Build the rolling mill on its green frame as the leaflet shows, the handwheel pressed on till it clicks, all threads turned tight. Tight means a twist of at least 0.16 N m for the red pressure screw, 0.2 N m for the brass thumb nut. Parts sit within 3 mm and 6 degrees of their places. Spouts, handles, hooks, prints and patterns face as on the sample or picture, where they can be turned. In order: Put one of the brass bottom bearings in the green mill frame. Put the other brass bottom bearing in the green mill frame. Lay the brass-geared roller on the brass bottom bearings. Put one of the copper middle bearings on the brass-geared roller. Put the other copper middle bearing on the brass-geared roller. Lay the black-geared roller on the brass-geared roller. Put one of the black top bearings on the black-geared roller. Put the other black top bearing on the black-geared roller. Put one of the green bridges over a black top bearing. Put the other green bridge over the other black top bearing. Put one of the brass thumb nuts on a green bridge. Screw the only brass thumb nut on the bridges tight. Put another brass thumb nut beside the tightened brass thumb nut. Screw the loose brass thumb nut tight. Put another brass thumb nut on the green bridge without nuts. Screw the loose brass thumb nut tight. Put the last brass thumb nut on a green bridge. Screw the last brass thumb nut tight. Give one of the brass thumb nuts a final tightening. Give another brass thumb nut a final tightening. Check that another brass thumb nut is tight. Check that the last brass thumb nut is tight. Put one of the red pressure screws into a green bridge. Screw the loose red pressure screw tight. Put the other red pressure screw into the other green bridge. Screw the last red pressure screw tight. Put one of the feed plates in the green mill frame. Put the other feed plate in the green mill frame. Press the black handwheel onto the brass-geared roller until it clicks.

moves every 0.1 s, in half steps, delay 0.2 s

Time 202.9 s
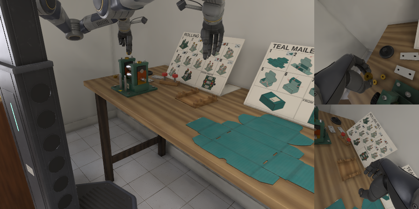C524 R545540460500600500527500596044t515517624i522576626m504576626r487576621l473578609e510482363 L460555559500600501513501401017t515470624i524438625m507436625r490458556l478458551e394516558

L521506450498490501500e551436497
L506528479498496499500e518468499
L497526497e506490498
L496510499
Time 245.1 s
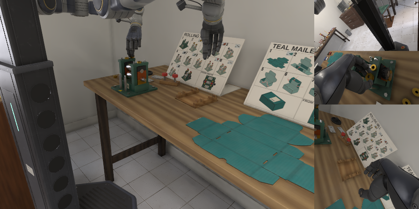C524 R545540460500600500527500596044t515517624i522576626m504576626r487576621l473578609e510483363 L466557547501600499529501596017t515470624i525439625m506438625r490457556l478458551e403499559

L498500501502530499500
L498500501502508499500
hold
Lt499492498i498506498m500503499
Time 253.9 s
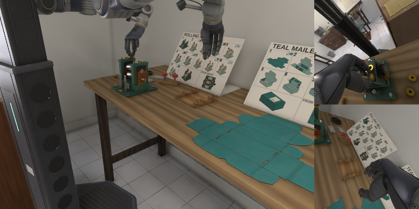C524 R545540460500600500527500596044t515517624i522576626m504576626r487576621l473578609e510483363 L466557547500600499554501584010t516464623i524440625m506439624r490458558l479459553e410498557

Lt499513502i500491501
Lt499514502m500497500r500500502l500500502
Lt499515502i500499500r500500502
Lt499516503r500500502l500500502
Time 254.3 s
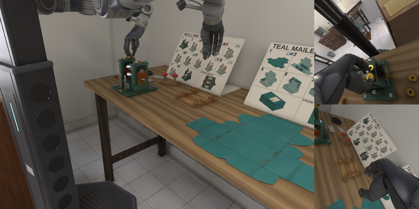C524 R545540460500600500527500596044t515517624i522576626m504576626r487576621l473578609e510483363 L466557547500600499554501584021t516467622i524431625m507431625r490459562l478460556e410499557

L496500501500496500500t500503501r500500502
L496490499502486499500t500496500r500500502l501500501e487492504
L496482499501472498500l501500501e476488509
L496472499499458498500r500501501
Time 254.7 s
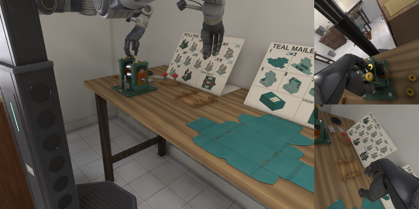C524 R545540460500600500527500596044t515517624i522576626m504576626r487576621l473578609e510483363 L466557547500600500550500587034t515480625i524430625m506431625r490459565l478460558e409498557

L496466499500450500500l500501501
L498472499500458500500t500499500
L498482499500470500500
L498490499
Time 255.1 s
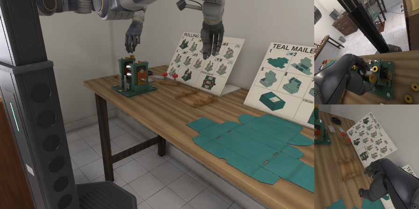C524 R545540460500600500527500596044t515517624i522576626m504576626r487576621l473578609e510483363 L466551547500600500520500598031t515477625i524430625m506431625r490460566l478461559e401497560

L498496501499496498500
hold
hold
L493492504500488500500t500502500i500498500m500497500e486492502
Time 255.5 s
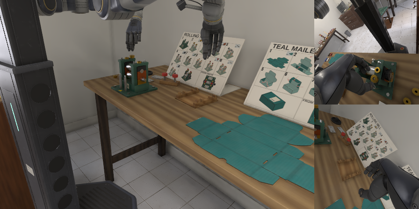C524 R545540460500600500527500596044t515517624i522576626m504576626r487576621l473578609e510483363 L466550547501600500513500599031t515476625i524430625m506431625r490460566l478461559e399497560

L486486510500472500500e466488506
L478492517500454500500e442500507
L475504522500440500500e425506506
L474512524500436500500e419508501
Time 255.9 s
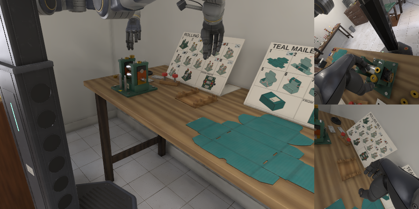C524 R545540460500600500527500596044t515517624i522576626m504576626r487576621l473578609e510483363 L464548550500600500493500600035t515478625i524428625m506428625r490460566l478461559e391496561

L474516524500434500500e420512497
L476518524500434500500e421508492
L475520522500434500500e426508489
L475520522499434498500e426508484
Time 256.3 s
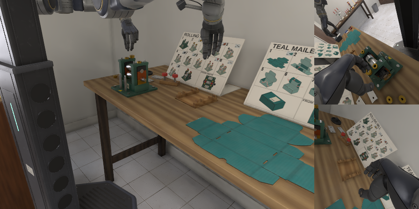C524 R545540460500600500527500596044t515517624i522576626m504576626r487576621l473578609e510483363 L459552555500600500446500584035t515478625i524428625m506428625r490460566l478461559e374497561

L474522524499436498500e430500481
L474524524500436500500e436490479
L476524524500434500500
L475522522500434500500
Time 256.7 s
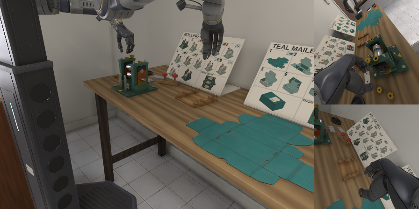C524 R545540460500600500527500596044t515517624i522576626m504576626r487576621l473578609e510483363 L454557561500600500412500548035t515478625i524428625m506428625r490460566l478461559e358497557

L475522522500434500500e459468481
L476524524502434499500e473450485
L476524524502434499500e491438490
L477522521500438500500
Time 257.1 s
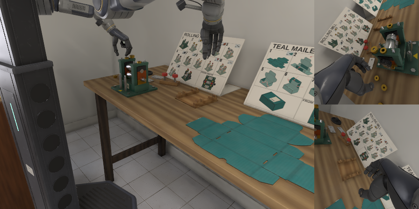C524 R545540460500600500527500596044t515517624i522576626m504576626r487576621l473578609e510483363 L448562566500600500400500499035t515478625i524428625m506428625r490460566l478461559e349490553

L480520518500444500500e510464499
L480522518500442500500e491526498
L477524521500436500500e480570497
R498498499 L476526526500434500500e485576500
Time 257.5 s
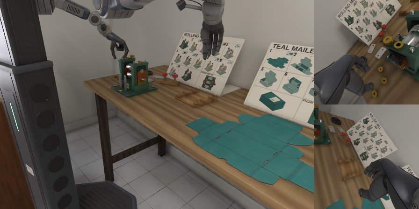C524 R545540460500600500527500596044t515517624i522576626m504576626r487576621l473578609e510483363 L445567570499600500408499462035t515478625i524428625m506428625r490460566l478461559e350482552

L477528528501434498500e500570500
L477534528502432499500e509566503
L476538526502432499500e520566504
L476546524501434502500e529564506
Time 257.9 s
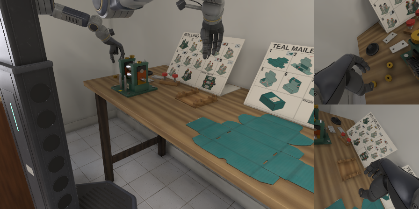C524 R545540460500600500527500596044t515517624i522576626m504576626r487576621l473578609e510483363 L439574577500600499442500418035t515478625i524428625m506428625r490460566l478461559e347500552

L476558524501436502500e535568504
L482560518500450500500e532558501
L488552510500472500500e523540499
L492532502501488502500
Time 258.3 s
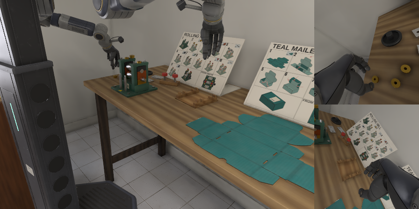C524 R545540460500600500527500596044t515517624i522576626m504576626r487576621l473578609e510483363 L435586582500600499484500401035t515478625i524428625m506428625r490460566l478461559e353514552

L498512499
hold
hold
hold
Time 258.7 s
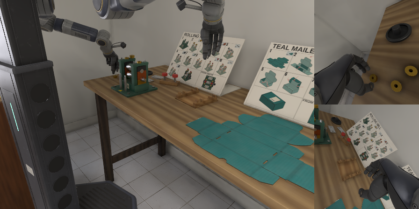C524 R545540460500600500527500596044t515517624i522576626m504576626r487576621l473578609e510483363 L434590582500600500489500401035t515478625i524428625m506428625r490460566l478461559e355517552

hold
hold
L500498500
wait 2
L498502499
L499514498501498498500
L499526498
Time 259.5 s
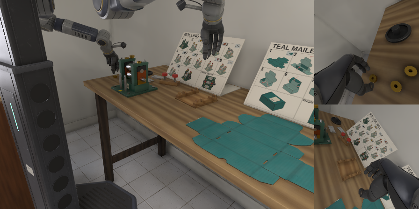C524 R545540460500600500527500596044t515517624i522576626m504576626r487576621l473578609e510483363 L434590582499600500489500401035t515478625i524428625m506428625r490460566l478461559e355517552

L500532500
L500530500
L498520499
hold
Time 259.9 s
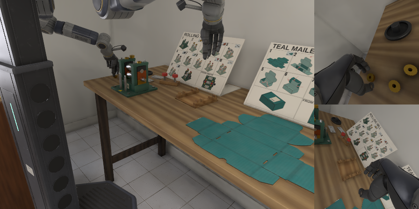C524 R545540460500600500527500596044t515517624i522576626m504576626r487576621l473578609e510483363 L435596582500600500490500401035t515478625i524428625m506428625r490460566l478461559e356521551

hold
hold
Lt500494500i500505500m500504500
hold
Lt500494500i500505500m500504500
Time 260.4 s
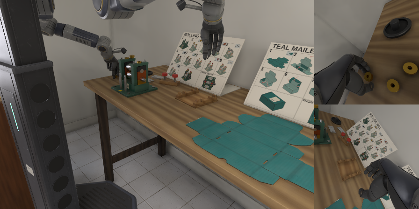C524 R545540460500600500527500596044t515517624i522576626m504576626r487576621l473578609e510483363 L434598582500600500490500400035t515478625i524428625m506428625r490460566l478461559e356522551

Lt500495500i500505500m500504500
Lt500495500i500505500m500504500
Lt500495500i500505500m500504500
Lt500500499i500500499m500505500
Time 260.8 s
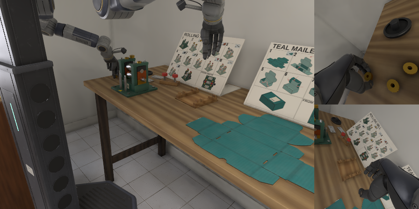C524 R545540460500600500527500596044t515517624i522576626m504576626r487576621l473578609e510483363 L434598582500600500490500400022t515471625i524435626m506434625r490460566l478461559e356522551

Lt501494498i499503499m500501499
Lt501487496i499506498m500503498r500499498l501499498
Lt501485496m500504498r500500497
L499488498r500500497l501500497e501490504
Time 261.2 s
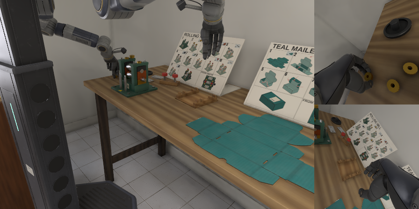C524 R545540460500600500527500596044t515517624i522576626m504576626r487576621l473578609e510483363 L434598582500600500490500400020t515471624i524436625m506435625r490460566l478461559e356522551

L502470493t502488497i499507498r500500497l500500498e500482506
L508450479500496500500t502488497m500506498r500500497l500500498e505480509
L515434458500490500500r500500497l500500498e514484512
L521424446500488500500t502486496i498508498r500500497l501499498e525486515
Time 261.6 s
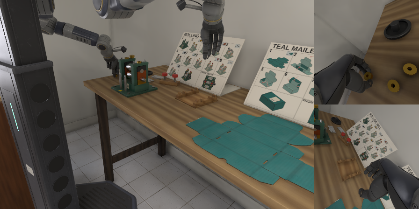C524 R545540460500600500527500596044t515517624i522576626m504576626r487576621l473578609e510483363 L435593581501600500491500400018t515469624i524436625m506435625r490460562l479460556e356519552

L525422436500488500500t502484495m500507497l500499498e537486518
L526420434500486500500t502483495i498509498r500499497l500499498e549490519
L528420433500486500500i499509497l500500498e560492520
L528422433498486501500l500499498e569484521
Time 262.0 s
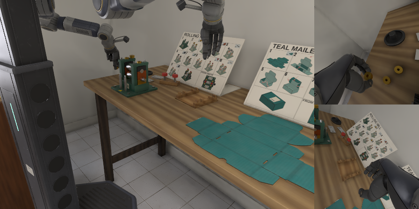C524 R545540460500600500527500596044t515517624i522576626m504576626r487576621l473578609e510483363 L440577569501600501500501400018t515469624i524436626m506435625r490460559l479459553e363516556

L526422434498486501500r499499499e578454525
L528422433501486502500e589428526
L530424433501486502500e597412517
L529440429498486501500m499507497r500498499e595418505
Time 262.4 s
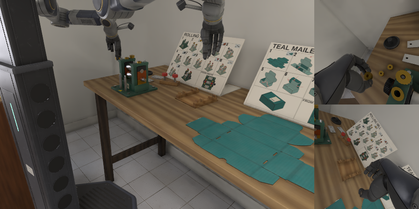C524 R545540460500600500527500596044t515517624i522576626m504576626r487576621l473578609e510483363 L445562556501600500509500400017t515469624i524437625m506435625r490459557l478459551e375511559

Re503502503 L528468427498484501500e594436495
L522500441498488501500e580456487
L512526469500494500500e545470491
L502530493e514486498
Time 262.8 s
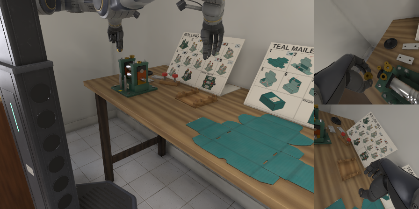C524 R545540460500600500527500596044t515517624i522576626m504576626r487576621l473578609e510483363 L452550539500600501521501402017t515469624i524437625m506436624r490457556l478458551e400493560

Le502494499
hold
hold
hold
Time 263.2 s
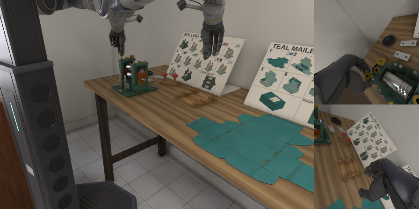C524 R545540460500600500527500596044t515517624i522576626m504576626r487576621l473578609e510483363 L453554537500600501523501403017t515469624i524437625m506436624r490457556l478458551e402491559

L499502496498500499500e503494497
L499506496e502488499
L498508499e507486496
L498512499e504488499
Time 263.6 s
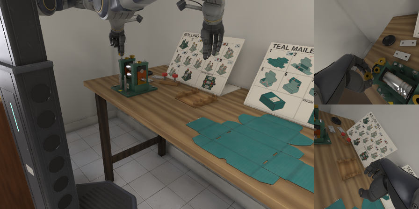C524 R545540460500600500527500596044t515517624i522576626m504576626r487576621l473578609e510483363 L454555537500600500522500403017t515469624i524437625m506436624r490457556l478458551e402490559

L498516499e504490499
L498514499e504490499
Le502492499
L498502499
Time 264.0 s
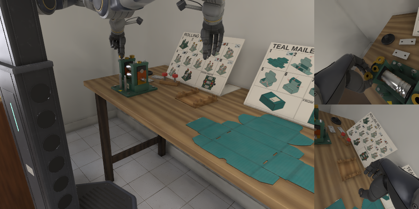C524 R545540460500600500527500596044t515517624i522576626m504576626r487576621l473578609e510483363 L454557537501600499522499403017t515469624i524437625m506435624r490457556l478458551e403487559

hold
hold
L498502499498504501500e501492498
L498502499500508500500t502485495m500506498e499484498
